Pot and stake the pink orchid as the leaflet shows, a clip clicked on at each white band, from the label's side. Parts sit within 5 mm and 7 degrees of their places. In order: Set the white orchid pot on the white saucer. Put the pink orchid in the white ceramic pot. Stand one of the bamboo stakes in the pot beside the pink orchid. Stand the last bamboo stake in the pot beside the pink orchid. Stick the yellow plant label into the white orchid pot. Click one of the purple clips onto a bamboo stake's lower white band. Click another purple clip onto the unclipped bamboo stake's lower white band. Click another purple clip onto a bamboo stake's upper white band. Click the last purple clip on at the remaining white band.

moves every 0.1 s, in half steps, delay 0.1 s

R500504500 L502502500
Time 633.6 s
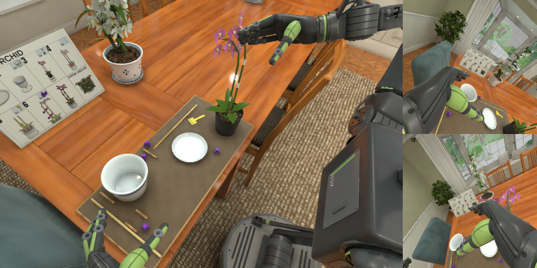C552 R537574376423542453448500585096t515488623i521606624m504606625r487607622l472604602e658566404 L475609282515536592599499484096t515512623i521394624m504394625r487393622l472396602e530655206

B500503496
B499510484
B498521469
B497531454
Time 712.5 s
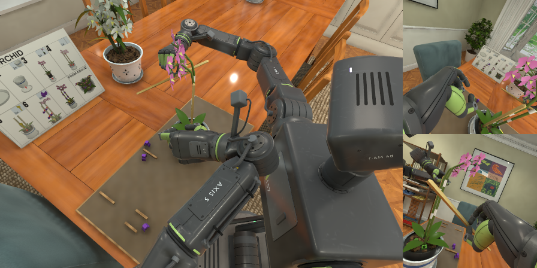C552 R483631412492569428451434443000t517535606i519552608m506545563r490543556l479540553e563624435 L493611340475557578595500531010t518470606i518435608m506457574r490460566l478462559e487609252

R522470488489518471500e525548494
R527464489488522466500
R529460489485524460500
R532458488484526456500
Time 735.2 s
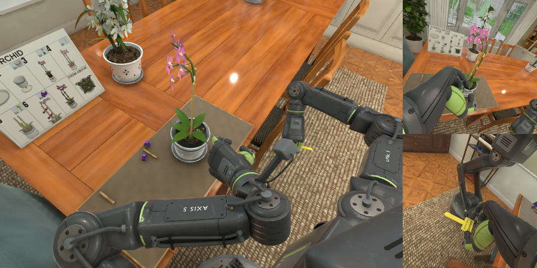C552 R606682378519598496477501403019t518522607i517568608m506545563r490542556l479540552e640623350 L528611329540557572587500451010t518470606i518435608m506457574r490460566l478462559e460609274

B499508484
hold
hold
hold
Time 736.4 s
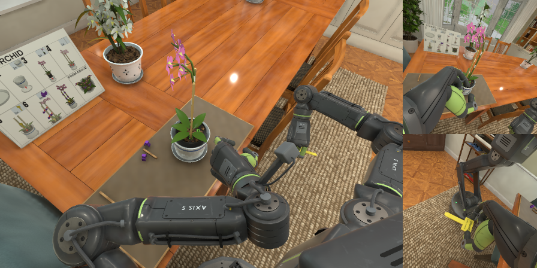C552 R606681374516599497473501404019t518522607i517568608m506545563r490542556l479540552e642623343 L530611328543557570585500448010t518470606i518435608m506457574r490460566l478462559e459609276

R414480499508496525500
R409474500509494529500
R407468500510492533500
R411460500509492537500
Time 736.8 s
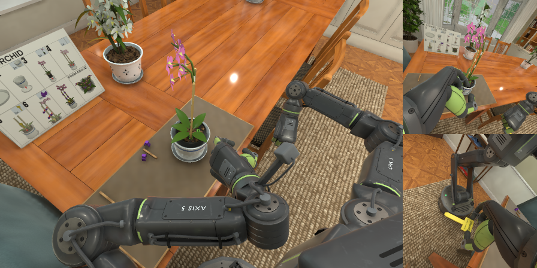C552 R587677375498600503477503403019t518522607i517568608m506545563r490542556l479540552e639624345 L530611328543557570585500448010t518470606i518435608m506457574r490460566l478462559e459609276

R412454497507490539500
R418448498507490541500
R420442498506490544500
R423440499504488546500
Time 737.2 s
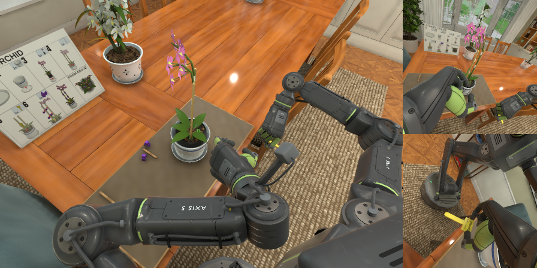C552 R567666376469595508483503402019t518522607i517568608m506545563r490542556l479540552e636625348 L530611328543557570585500448010t518470606i518435608m506457574r490460566l478462559e459609276

R425440499502488548500
R425440499503488550500e478500514
R425442501502488548500e476498514
R419446502501486551500
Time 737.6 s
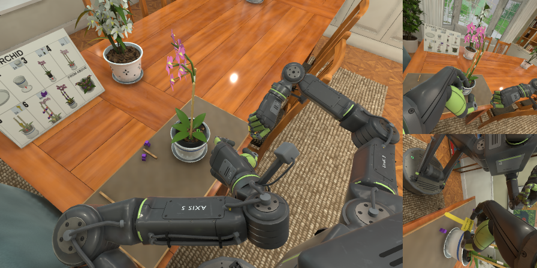C552 R550652377437578507491501400019t518522607i517568608m506545563r490542556l479540552e632625350 L530611328543557570585500448010t518470606i518435608m506457574r490460566l478462559e459609276

R416450505499486553500
R414456507499488551500
R410462508501488551500
R406472506500490549500e422548520
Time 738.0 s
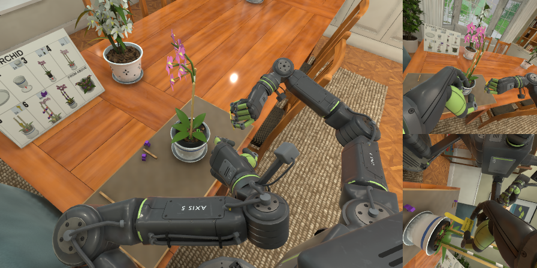C552 R531640379413549500500500400019t518522607i517568608m506545563r490542556l479540552e623629354 L530611328543557570585500448010t518470606i518435608m506457574r490460566l478462559e459609276

R406482506500492545500e409562514
R418506504501496528500e414558505
R433524500500498514500e429542500
R453530496e451524498
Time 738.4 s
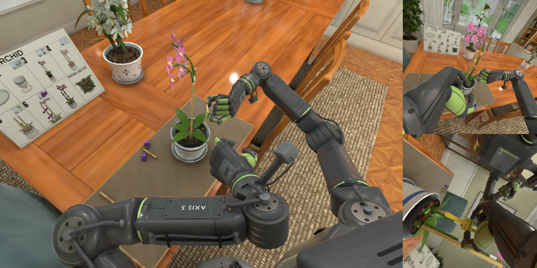C552 R510639381403524495506501400019t518522607i517568608m506545563r490542556l479540552e602643357 L529611328543557570585500448010t518470606i518435608m506457574r490460566l478462559e459609277

R471522495
R487510496
R495506497
R500502498
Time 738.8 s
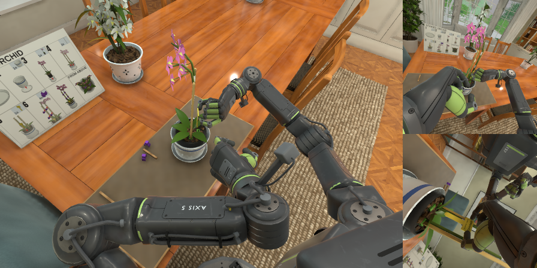C552 R506642381403524495505502400019t518522607i517568608m506545563r490542556l479540552e599645357 L530611328543557570585500448010t518470606i518435608m506457574r490460566l478462559e459608277

hold
hold
R504510499502506500500
R507520503500512500500
R509522503500512500500
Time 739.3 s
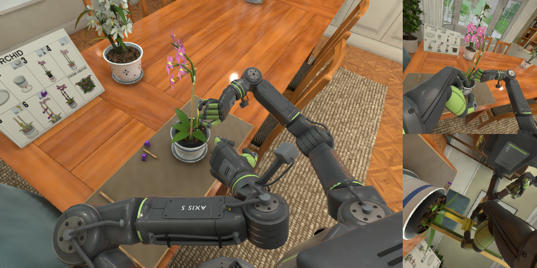C552 R506643381403524498502502400019t518522607i517568608m506545563r490542556l479540552e600646356 L530611328543557570585500448010t518470606i518435608m506457574r490460566l478462559e459609277

R507518503500510500500
hold
R500506498
hold
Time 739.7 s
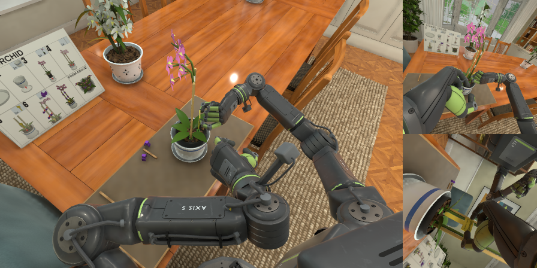C552 R507646383403525504496502400019t518522607i517568608m506545563r490542556l479540552e604648355 L530611328543557570585500448010t518470606i518435608m506457574r490460566l478462559e459609277

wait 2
R499502496
R500506498500500502500
R500510498
R500512498
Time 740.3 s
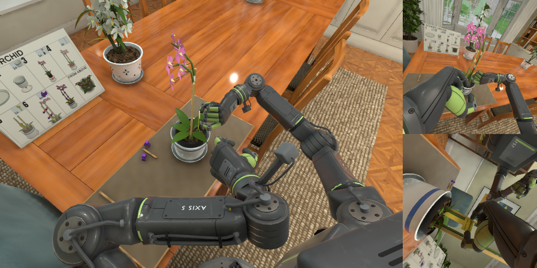C552 R507647383403524504497502400019t518522607i517568608m506545563r490542556l479540552e604648355 L530611328543557570585500448010t518470606i518435608m506457574r490460566l478462559e459609277

R499512496
R499512496
R502512498500502500500
R502512498
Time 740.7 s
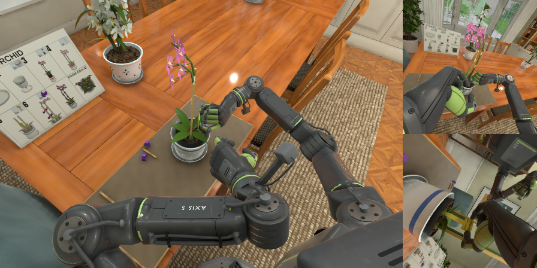C552 R507649382403524504497502400019t518522607i517568608m506545563r490542556l479540552e604649354 L530611328543557570585500448010t518470606i518435608m506457574r490460566l478462559e459609277

R500510498500500500500
R500512498
R500512498
R500512498
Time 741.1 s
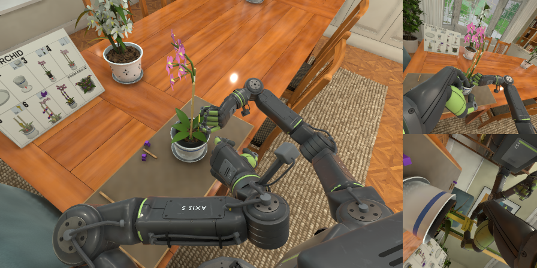C552 R507651383403524504496502400019t518522607i517568608m506545563r490542556l479540552e604650354 L530611328543557570585500448010t518470606i518435608m506457574r490460566l478462559e459609277

R500512498
R500512498
R500512498
R499510496
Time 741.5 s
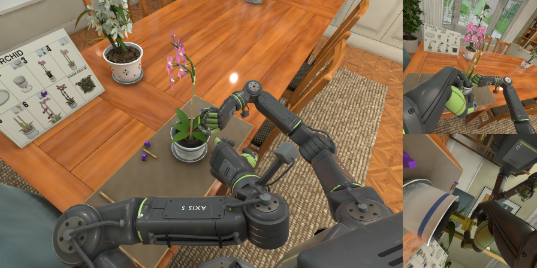C552 R507654383403524504496501400019t518522607i517568608m506545563r490542556l479540552e604651353 L530611328543557570585500448010t518470606i518435608m506457574r490460566l478462559e459609277

R499510496
R500512498
R502512498
R502508498
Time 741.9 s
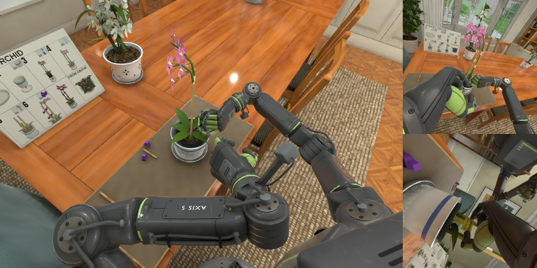C552 R507656383403524504496502400019t518522607i517568608m506545563r490542556l479540552e604652353 L530611328543557570585500448010t518470606i518435608m506457574r490460566l478462559e459609277

R500506498
R500506498
R499506496
hold
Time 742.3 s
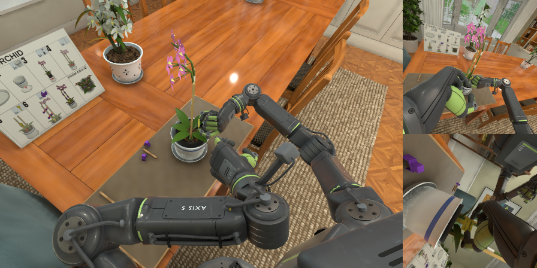C552 R508658383403524504496502400019t518522607i517568608m506545563r490542556l479540552e604653353 L530611328543557570585500448010t518470606i518435608m506457574r490460566l478462559e459609277

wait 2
Rt500502499i500497499l500500501
Rt501500500i500499500l500500501
Rt500498500i500502500l501500500
Rt500495501i500505500l501500500
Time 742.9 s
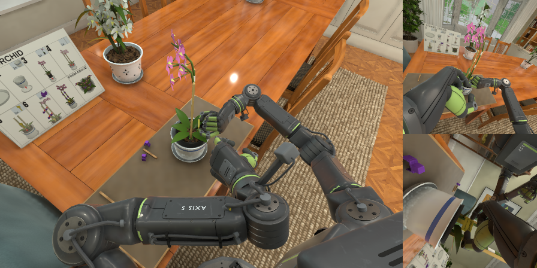C552 R507658382403524504496502400019t518522607i517569608m506545563r490542556l478540553e604653353 L530611328543557570585500448010t518470606i518435608m506457574r490460566l478462559e459609277

R500500498t498493500i499509500m500499503r500499502l500500501
Rt498496500m500499507l500500503
Rt499498499m500498507r500499506l500499503
Rm500500506r500499504l500500502
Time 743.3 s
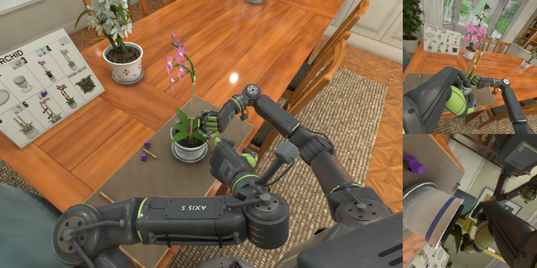C552 R507658382403524504496502400029t516516608i516576608m506544566r490541558l478540554e604653353 L530611328543557570585500448010t518470606i518435608m506457574r490460566l478462559e459609277

R506500497t500500499m500500505l500500502
R518496497r500500502l501500502
R536492498r500500502
R552486497r500500502l501500502
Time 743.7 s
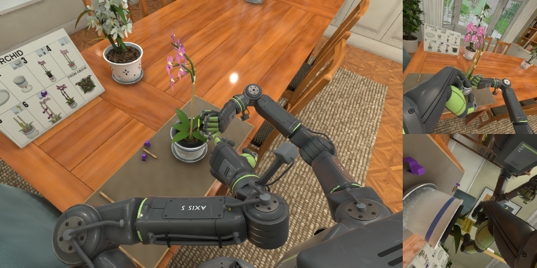C552 R509658382403524504496502400029t516516607i516577608m506543573r490540562l478540557e605653352 L530611328543557570585500448010t518470606i518435608m506457574r490460566l478462559e459609277

R548474496r500500502e534490496
R528452497r500500502l500500502
R510448496r500500502
R502460498
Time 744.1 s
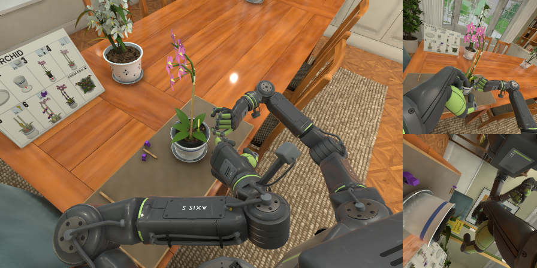C552 R518651382403524504496501400029t516516607i516577608m506543574r490540565l479540559e612651351 L530611328543557570585500448010t518470606i518435608m506457574r490460566l478462559e459609277

R500480498
R500492498
hold
hold
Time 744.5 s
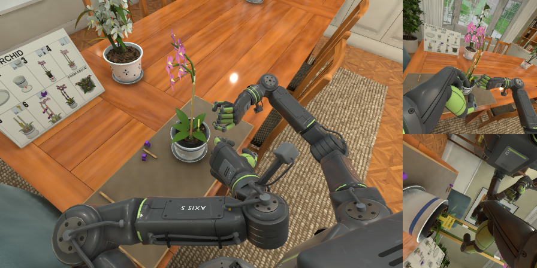C552 R518645382403524504496501400029t516516607i516577608m506543574r490540566l478540560e612649352 L530611328543557570585500448010t518470606i518435608m506457574r490460566l478462559e459609277

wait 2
Rt500500501i500501502
Rt501496508i499507509
Rt503487515i498517516
Rt498478515i499522513
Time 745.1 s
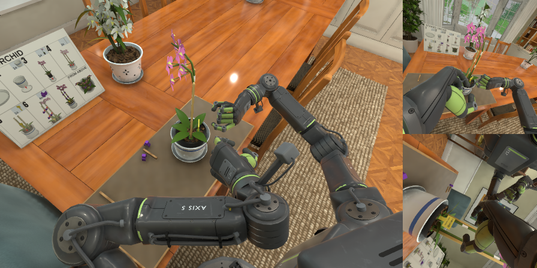C552 R518645382403524504496501400034t517514612i515582615m506543574r490540566l478540560e612649352 L530611328543557570585500448010t518470606i518435608m506457574r490460566l478462559e459609277

Rt497478508
Rt498484502
Rt500493499i501505499
Rt500497499
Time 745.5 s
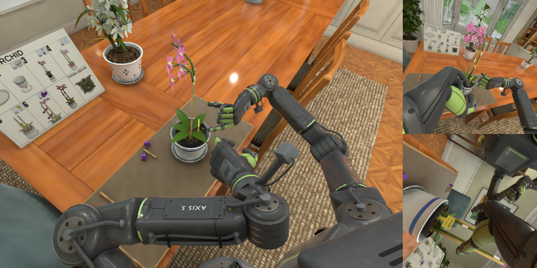C552 R518645382403524504496501400069t515489623i515602624m506543574r490540566l478540560e612649352 L530611328543557570585500448010t518470606i518435608m506457574r490460566l478462559e459609277

hold
hold
hold
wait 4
R496494476501506496500t500504501i500496501
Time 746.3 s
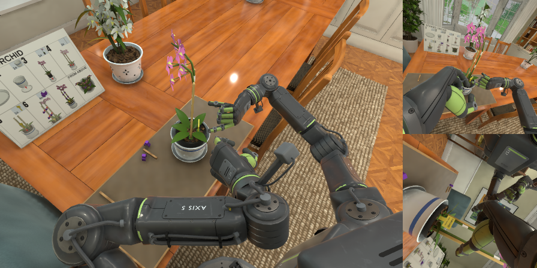C552 R518645382403524504496501400072t515488623i515606623m506543574r490540566l478540560e612649352 L530611328543557570585500448010t518470606i518435608m506457574r490460566l478462559e459609277

R491486449505510491500t500518502i500482502
R485482417506516487500e553480491
R478486396505520485500t500514500i500486500e555472490
R466498386505522485500t500511500i500489500e542472495
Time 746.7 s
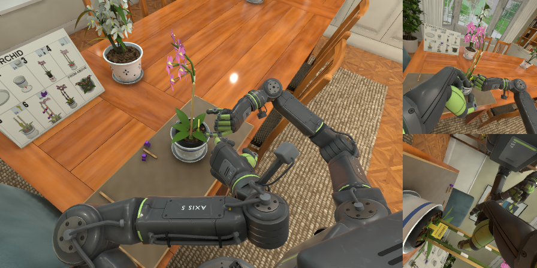C552 R515643371406531514487505401048t515503625i515589626m506543574r490540566l478540560e619648350 L530611328543557570585500448010t518470606i518435608m506457574r490460566l478462559e459609277

R458510390506524487500t500513500i500488500
R451526397504522487500t500514500i500487500
R446536404500522490500t500511500i500488500
R442546411499522492500t500509500i500490500
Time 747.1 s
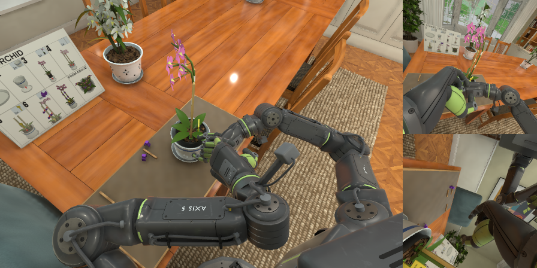C552 R506646349413540530472510405026t515518625i515575625m506543574r490540566l478540560e624644350 L530611328543557570585500448010t518470606i518435608m506457574r490460566l478462559e459609277

R440554415497520492500t500507500i500495500
R440558423494520491500t500503500i500497500
R438562426492520489500t500500499
R438562428488520488500t500504499i500493499m500500499r500500499l501500499
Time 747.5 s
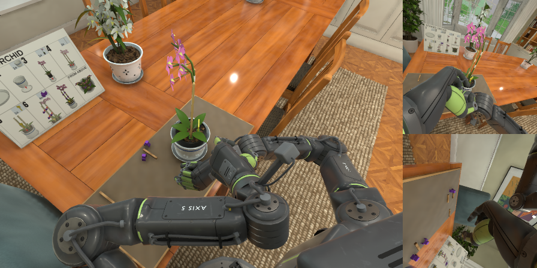C552 R494658332421547540459510409015t515525625i516568626m506543574r490540566l478540560e611651352 L530611328543557570585500448010t518470606i518435608m506457574r490460566l478462559e459609277

R438564428483520487500t500499500i500499500m500500501r501500500l501500500
R441564429481522483500t500504500i500497499m499500500r500500499l500500499
R444564425478522478500t500500501i500503500m500500501r500500501l500499500
R450556422473522472500i499502500
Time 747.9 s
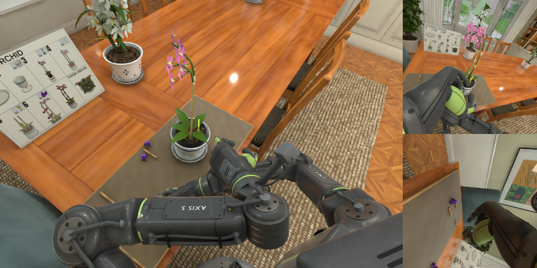C552 R480674314436563544446504416011t515528624i516564625m506543574r490540566l479539559e585669343 L530611328543557570585500448010t518470606i518435608m506457574r490460566l478462559e459609277

R456546422470520471500t500499500
R469532437475516474500
R482518456482512481500
R494508479
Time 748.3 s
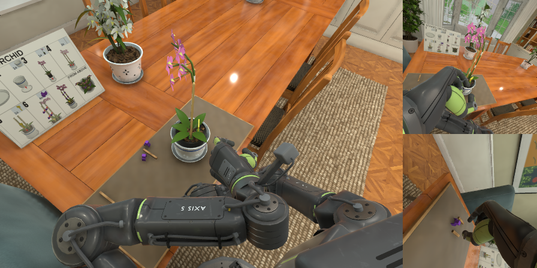C552 R473682302454580538437501423013t515527624i515566625m507543574r490540566l479539559e570673336 L529611328543557570585500448010t518470606i518435608m506457574r490460566l478462559e459609277

hold
R502502500500500500500
hold
hold
R494518501500500500500e497504492
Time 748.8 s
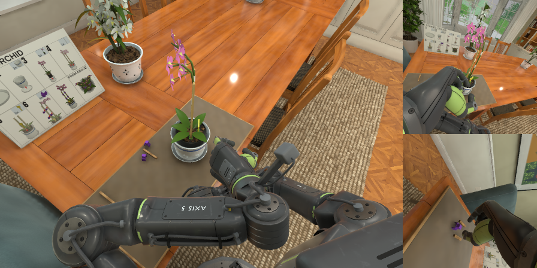C552 R473682300456582537435500424013t515527624i515566625m507543574r490540566l479539559e567674334 L530611328543557570585500448010t518470606i518435608m506457574r490460566l478462559e459609277

R488534502498502500500e500508488
R485540505
R485538509
R486532511
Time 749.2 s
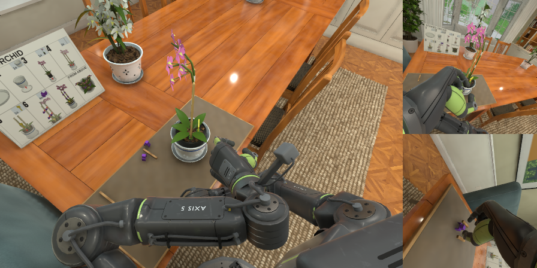C552 R471688301457582537435500424013t515527624i515566625m507543574r490540566l479539559e568676332 L529611328543557570585500448010t518470606i518435608m506457574r490460566l478462559e459609277

R489524508500500500500
R494514503
hold
hold
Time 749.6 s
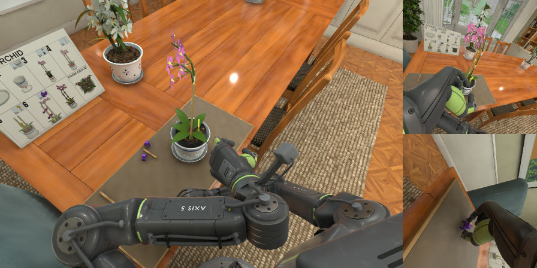C552 R469693303457582537435500424013t515527624i515566625m507543574r490540566l479539559e569676331 L529611328543557570585500448010t518470606i518435608m506457574r490460566l478462559e459609277

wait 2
R500498498500502498500t500505500i500496500
R501496496499502496500
Rt500505500i501496500
R500500498t500504500i501496500
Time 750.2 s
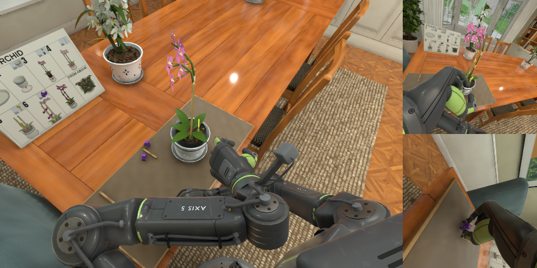C552 R469692303458583537434501425009t515530624i515564625m507543574r490540566l479539559e568676331 L529611328543557570585500448010t518470606i518435608m506457574r490460566l478462559e459609277

Rt500504500i501496500
Rt500504500i500496500
Rt500504500i499500500
Rt500505500
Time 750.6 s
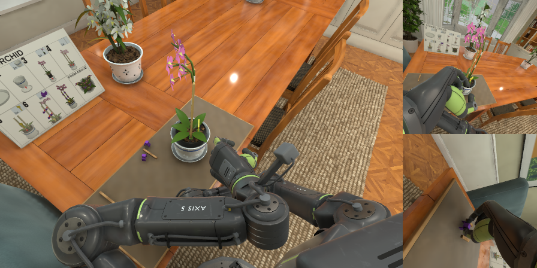C552 R469692303459583537434501425003t515534624i516560626m507543574r490540566l479539559e568676331 L529611328543557570585500448010t518470606i518435608m506457574r490460566l478462559e459609277

Rt500507498i501493498m500500499r500500499
Rt501510496i502487496m500500497r500500497l501500498
Rt501510496
Rt501511496i502488496m500500497r500500497l501501497
